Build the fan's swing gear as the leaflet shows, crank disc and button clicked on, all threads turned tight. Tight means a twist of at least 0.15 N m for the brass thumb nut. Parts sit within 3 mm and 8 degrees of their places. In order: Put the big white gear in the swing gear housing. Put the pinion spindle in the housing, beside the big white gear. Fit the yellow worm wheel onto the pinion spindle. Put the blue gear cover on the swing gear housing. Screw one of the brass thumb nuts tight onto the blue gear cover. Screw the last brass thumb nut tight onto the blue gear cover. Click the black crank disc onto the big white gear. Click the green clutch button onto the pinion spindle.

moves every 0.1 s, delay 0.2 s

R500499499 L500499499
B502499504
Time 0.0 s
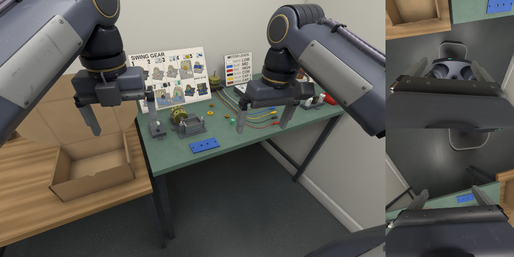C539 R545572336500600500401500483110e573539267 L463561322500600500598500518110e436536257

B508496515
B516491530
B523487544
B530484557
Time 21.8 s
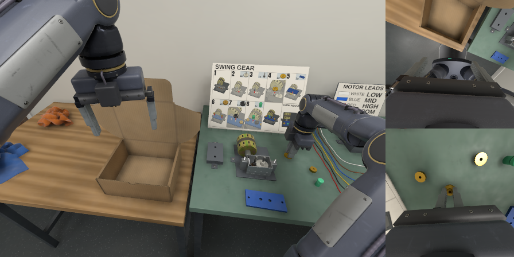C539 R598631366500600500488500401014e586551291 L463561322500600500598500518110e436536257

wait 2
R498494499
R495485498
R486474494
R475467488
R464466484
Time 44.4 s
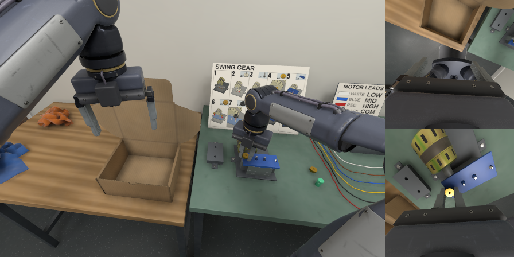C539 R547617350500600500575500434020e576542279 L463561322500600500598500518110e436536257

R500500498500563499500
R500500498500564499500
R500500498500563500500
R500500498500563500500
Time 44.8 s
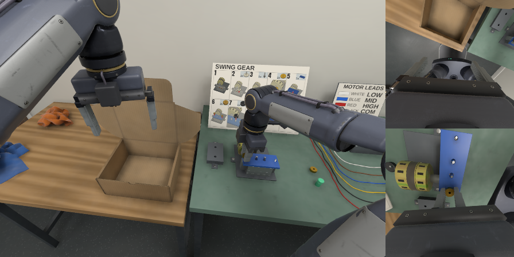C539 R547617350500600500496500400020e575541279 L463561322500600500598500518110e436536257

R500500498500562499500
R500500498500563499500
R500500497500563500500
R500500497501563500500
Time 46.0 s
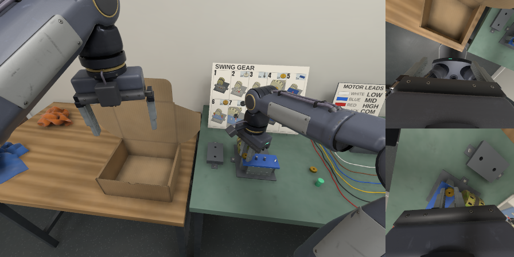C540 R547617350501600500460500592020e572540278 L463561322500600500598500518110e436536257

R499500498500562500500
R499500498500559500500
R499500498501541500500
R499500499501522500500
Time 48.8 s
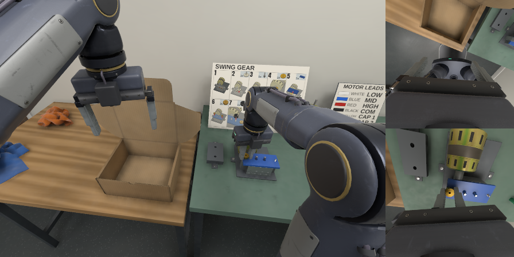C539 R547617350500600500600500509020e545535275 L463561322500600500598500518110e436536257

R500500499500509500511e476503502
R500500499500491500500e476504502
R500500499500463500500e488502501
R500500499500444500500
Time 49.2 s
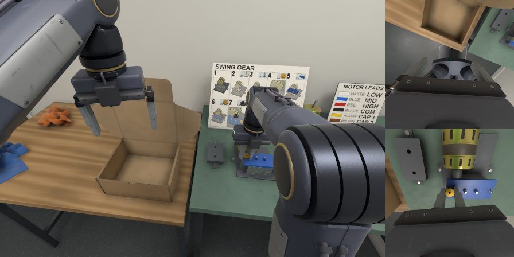C539 R547617350500600500600500498020e535536276 L463561322500600500598500518110e436536257

R501500499500438500500
R501499499500437500500e539496497
R500499499500437500500
R500499499500437500500
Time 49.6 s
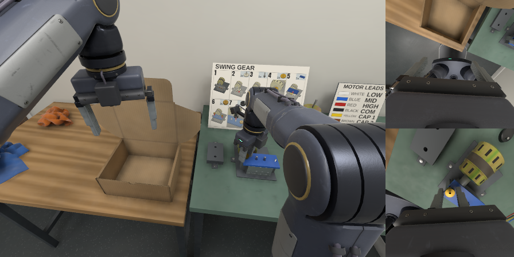C539 R547617350500600500573500569031e538535275 L463561322500600500598500518110e436536257

R500499499500436500500
R500499499500438500500
R500499499500438500500
R499499499499438500500
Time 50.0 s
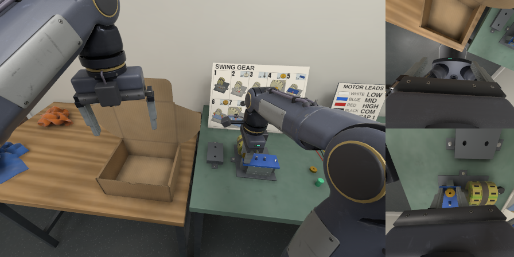C539 R547617350501600500480500598031e553535275 L463561322500600500598500518110e436536257

R499499499499436500500
R500500499500437500500
R500500499500437500500
R500499499499438500500
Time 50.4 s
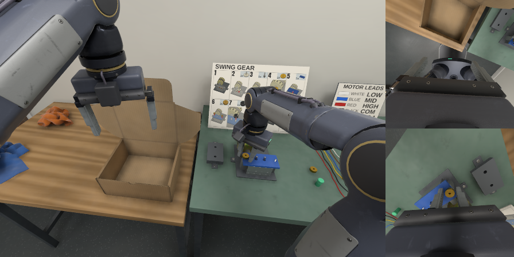C539 R547617350501600500416501555031e557536275 L463561322500600500598500518110e436536257

R500499499499438500500e502501502
R500499499500438500500
R499500499500436500500
R500500499500436500500
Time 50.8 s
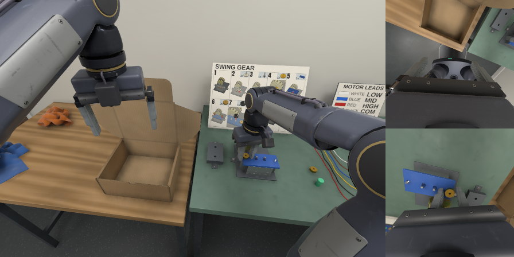C539 R547617350501600500405500470031e560536276 L463561322500600500598500518110e436536257

R500499499500437500469
R500499499500437500500
R500499499499438500500
R500500499500468500500
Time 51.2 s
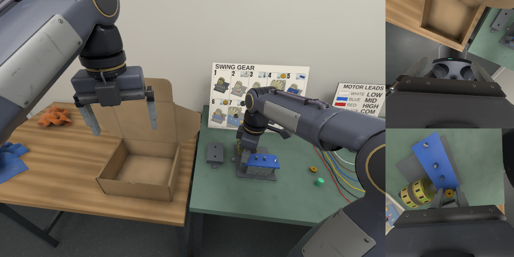C539 R547617350500600500465500406031e562537276 L463561322500600500598500518110e436536257

R499500499500517500500
R500500498500551500500
R500500498500563500500e492498499
R500500498500564500500
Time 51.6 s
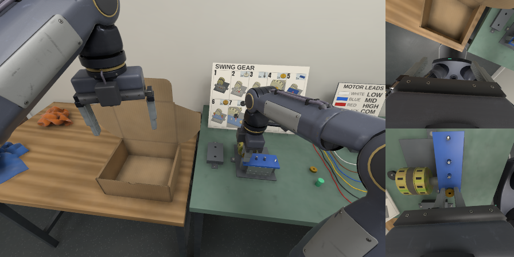C539 R547617350500600500484500401020e563537276 L463561322500600500598500518110e436536257

R500500498500564500500
R500500498500564500500
R500499498500565500500
R500499498500564500500
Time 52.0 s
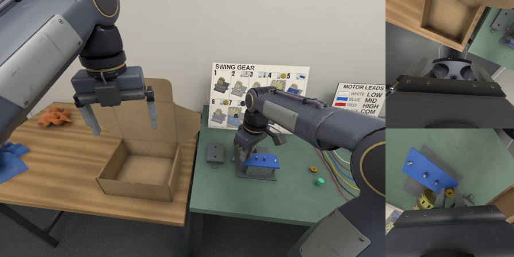C539 R547617350500600500413500451020e561537276 L463561322500600500598500518110e436536257

R500499498500563499500
R500499498500563499500e489498499
R500499498501563500500
R500499498500564499500
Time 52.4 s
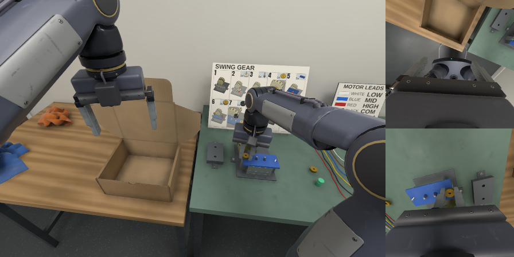C539 R547617350500600500407500538020e559536275 L463561322500600500598500518110e436536257

R500499498500565500500
R500500498500564500500e483498499
R500500498500563500500
R500500498500564499500
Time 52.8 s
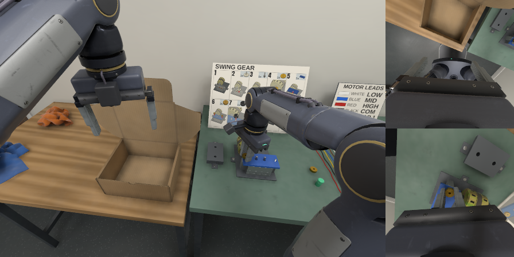C539 R547617350500600500472500596020e554536275 L463561322500600500598500518110e436536257

R500500498500564499500
R500500498500564500500
R500500498500563500500e468501501
R500500498500563499500
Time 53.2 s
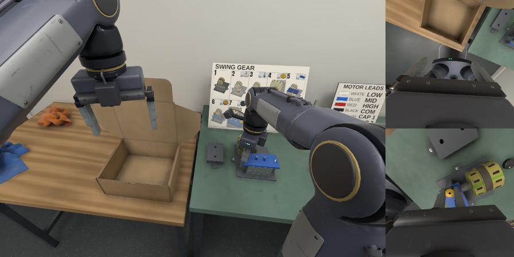C539 R547617350500600500558500581020e546535275 L463561322500600500598500518110e436536257

R500500497500562499500e442511507
R500499498500548499500e442514509
R500499498500523499500
hold
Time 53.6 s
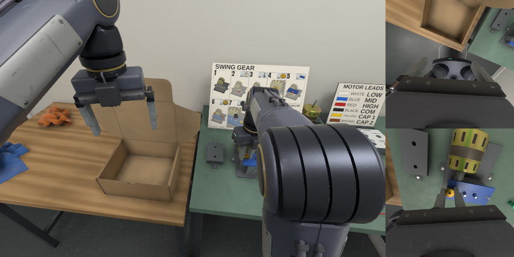C540 R547617350500600500600500506020e530537276 L463561322500600500598500518110e436536257

R500499498500501499500
hold
R500499498500500499511
R500499498500484499500e495502501
R500499498500460500500
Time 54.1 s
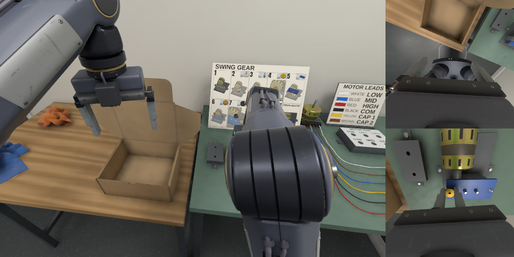C539 R547617350500600500600500495020e522539278 L463561322500600500598500518110e436536257

R500499498499443500500
R501499499500437500500
R500500500500437499500
R500500499500436500500
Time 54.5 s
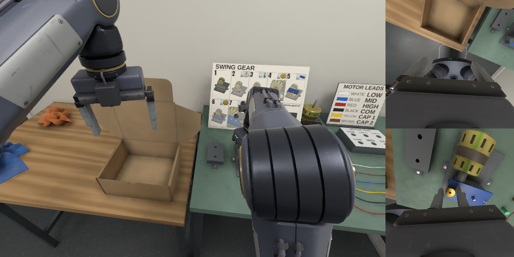C539 R547617350500600499586500550031e531537276 L463561322500600500598500518110e436536257

R500499499500437500500
R500499499500438500500
R500499499500437500500
R500499499499437500500
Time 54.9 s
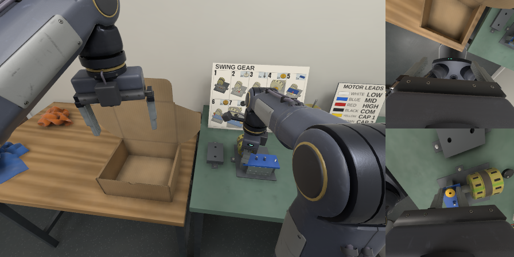C539 R547617350500600500514500599031e545535275 L463561322500600500598500518110e436536257

R500499499499437500500
R500499499500438500500
R500499499500437500500
R500500499500437500500
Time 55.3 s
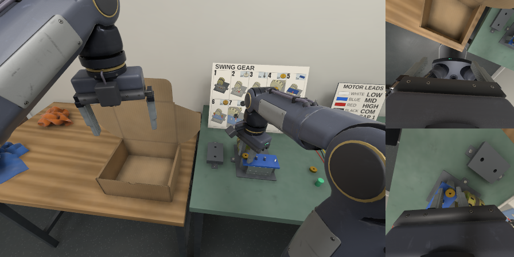C539 R547617350501600500439501580031e552535275 L463561322500600500598500518110e436536257

R499500499499437500500
R500499499499438500500
R500499499500438500500
R500499499500437500500e504501501
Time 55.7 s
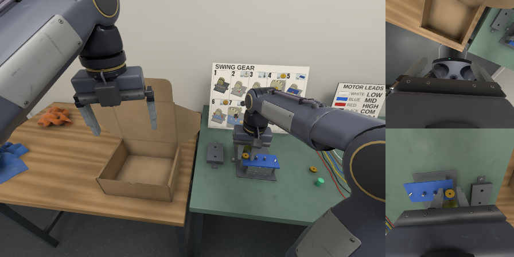C539 R547617350501600500400501502031e558536275 L463561322500600500598500518110e436536257

R500500499499436500500
R499499499499437500500
R500499499500438500500
R500499499500436500469
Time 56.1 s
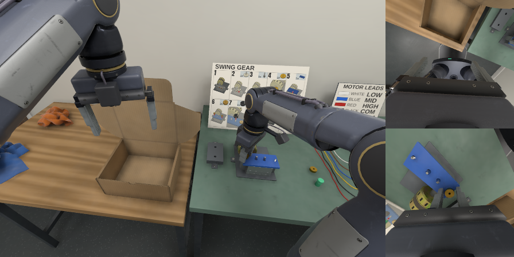C539 R547617350501600500437500423031e560537276 L463561322500600500598500518110e436536257

R500500499500436500500
R499500499500438500500
R500499499500469500500
R500499498500517500500
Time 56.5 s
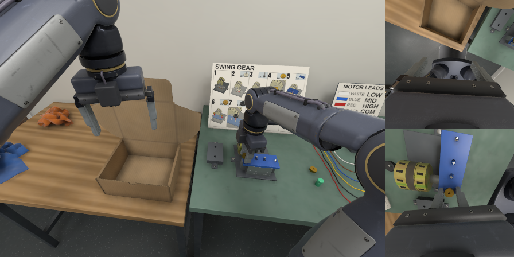C539 R547617350501600500521500402023e563537276 L463561322500600500598500518110e436536257

R500499498500550500500e493498500
R500499498500562500500
R500499498500564500500
R500499498500564500500
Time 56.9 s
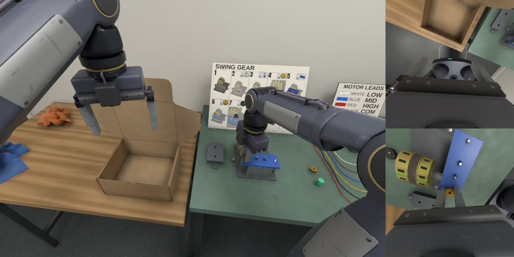C540 R547617350500600500517500401020e563537276 L463561322500600500598500518110e436536257

R500499498500564500500
R500499498500566500500
R500499498500564500500e491499499
R500499498500564500500
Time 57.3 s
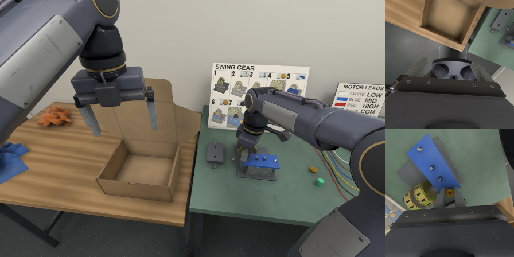C540 R547617350500600500434500425020e560537276 L463561322500600500598500518110e436536256

R500499497500563500500
R500499497500565500500
R500499497500564499500e487498499
R500499497500565499500
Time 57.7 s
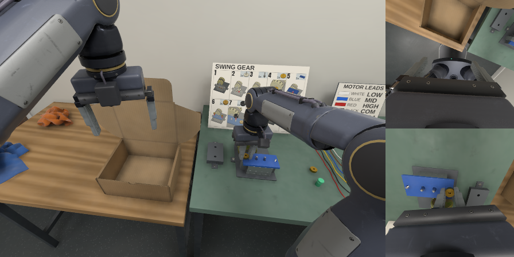C540 R547617350500600500400500505020e557536275 L463561322500600500598500518110e436536257

R500499497500564500500
R499499498500564500500
R499499498500565500500e477499500
R499499498500565500500
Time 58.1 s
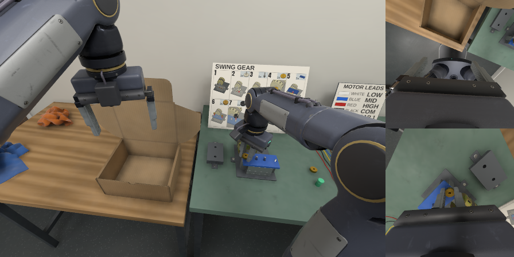C540 R547617350500600500441500581020e553535275 L463561322500600500598500518110e436536257

R499499498500564500500
R499499498500564500500
R499499498500564499500
R500499498500563499500
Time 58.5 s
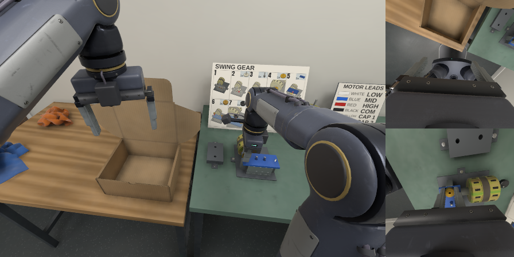C539 R547617350500600500528500596020e543535275 L463561322500600500598500518110e436536257

R500499498501565499500
R500499498501564499511e450513509
R500499498500533499500e462511508
R500499498500485499500
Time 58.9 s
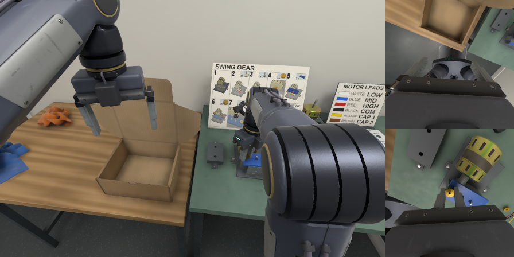C539 R547617350500600500593500538020e530537276 L463561322500600500598500518110e436536257

R500499498500449500500
R500499498500438500500
R500499500500437500500
R500499500500437500500
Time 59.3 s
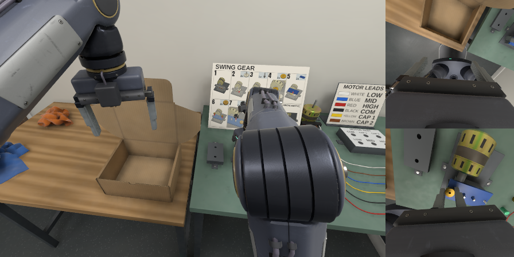C539 R547618349500600500591500541030e526538277 L463561322500600500598500518110e436536257

R500499500500437500500
R500499499500437500500
R500499499500437500500
R500499499500438500500
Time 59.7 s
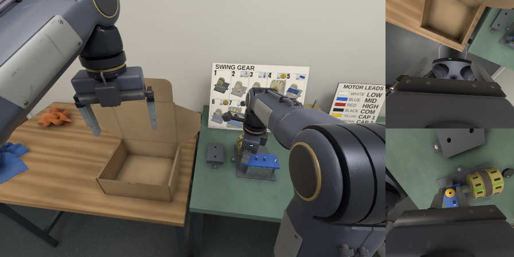C539 R547617350500600500525500597031e541535275 L463561322500600500598500518110e436536257

R500500499500437500500
R500500499499436500500
R500499499499438500500
R500499499500437500500e508501501
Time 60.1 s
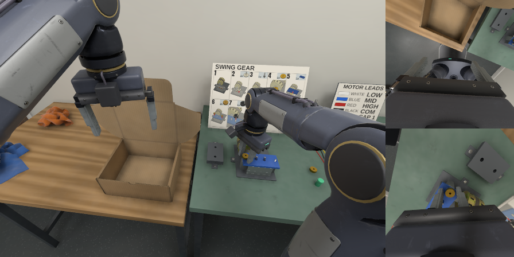C539 R547617350500600500439500579031e552535275 L463561322500600500598500518110e436536257

R500499499500438500500
R499499499500437500500
R500499499500437500500
R500500499500438500500
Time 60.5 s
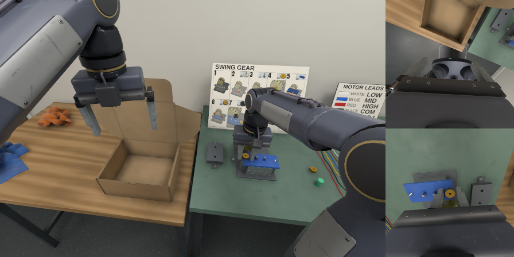C539 R547617350501600500400501491031e558536276 L463561322500600500598500518110e436536257

R500500499499438500500
R500499499499437500500
R500499499500436500500
R500499499500436500469
